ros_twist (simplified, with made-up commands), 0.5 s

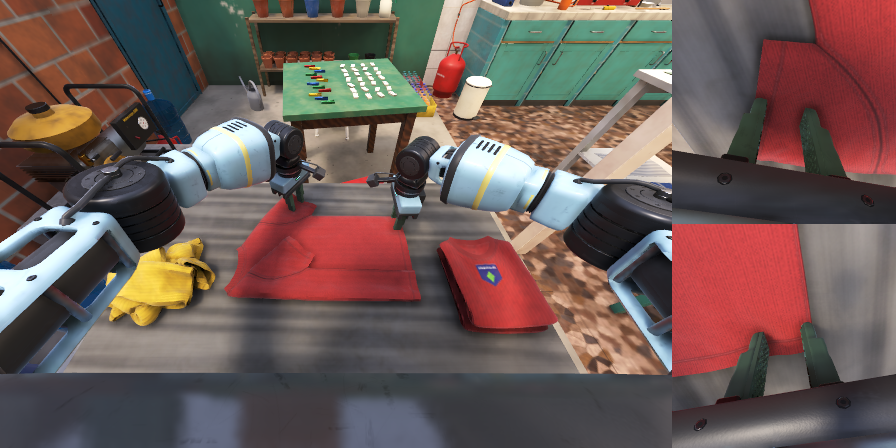R 591 -170 14, 1 0 -100, 100 1 1, 30. L 659 121 14, 0 0 -100, -86 52 0, 32. Base. Head 0 52. Camera 194 0 506, 62 0 -79, 0 -100 0

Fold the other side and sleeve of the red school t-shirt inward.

right_twist: {linear: {x: -0.016, y: 0.001, z: 0.000}, angular: {x: 0.00, y: 0.00, z: 0.00}}
right_gripper: {position: 0.010}
left_twist: {linear: {x: -0.013, y: 0.009, z: 0.002}, angular: {x: -0.01, y: 0.00, z: 0.00}}
left_gripper: {position: 0.012}
cmd_vel: {linear: {x: 0.000, y: 0.000}, angular: {z: 0.000}}
head: {pan: 0.00, tilt: 0.00}
